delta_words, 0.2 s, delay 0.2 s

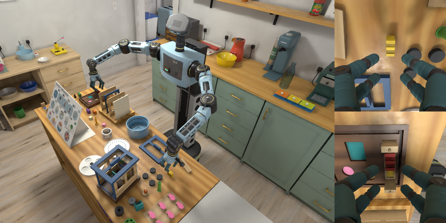R -552 1005 1512, 10 99 -10, 69 0 72, 34, tips 19 -25 131, 19 25 131, -19 25 131, -19 -25 131. L 48 1018 749, -9 99 10, -72 0 -69, 34, tips 19 25 131, 19 -25 131, -19 -25 131, -19 25 131. Base. Camera 1100, 2 63 77, 100 -4 0

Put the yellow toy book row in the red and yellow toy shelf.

R right 0 tipaway 0 open 1t500500500i500500500m500500500r500500500 L left 2 down 18 away 2 cw 1t500500500i500500500m500500500r500500500 B500500500
